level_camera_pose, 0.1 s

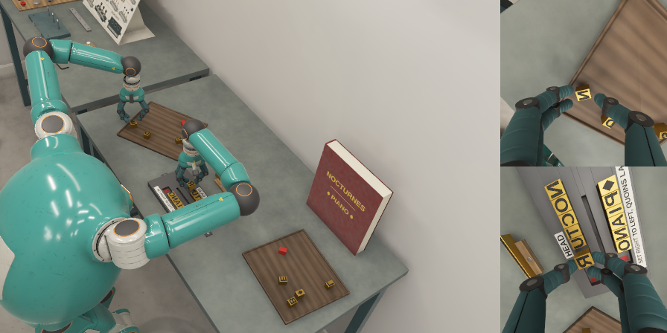R -43 1269 1149, 1 100 0, -96 1 -27, 16, tips 0 -17 145, 12 19 147, -12 13 145. L -291 1285 1470, 0 100 0, 99 0 10, 30, tips 0 24 145, 12 -23 146, -12 -23 146. Base. Camera 1336, 9 71 70, 99 -12 0
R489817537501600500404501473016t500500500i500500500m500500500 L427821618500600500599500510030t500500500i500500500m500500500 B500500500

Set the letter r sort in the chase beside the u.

R489818538501600500404501473001t500506498i500490497 L427822618499600500599501510031
